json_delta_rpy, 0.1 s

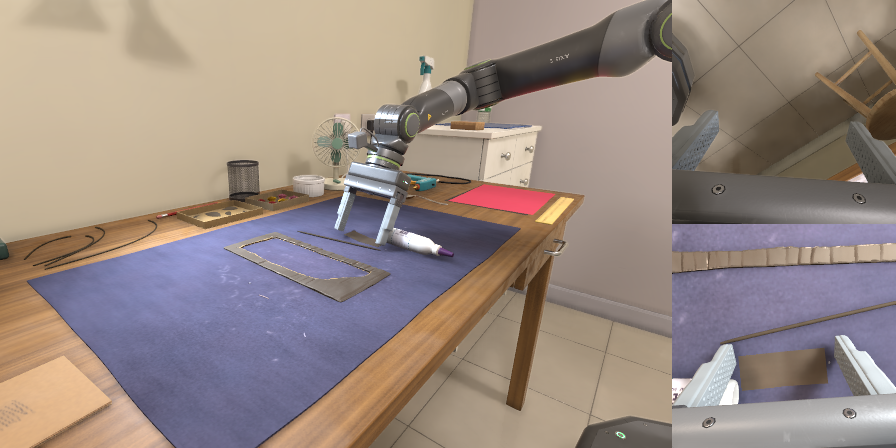R 418 -599 23, 41 -1 -91, 9 -99 6, 85. L 598 -27 84, 5 -31 -95, 81 -54 22, 110. Camera 912 -157 245, -66 -68 -30, -72 69 1

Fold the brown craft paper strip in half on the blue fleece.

{"right": {"position": {"x": 0.1, "y": -0.5, "z": -1.7}}}
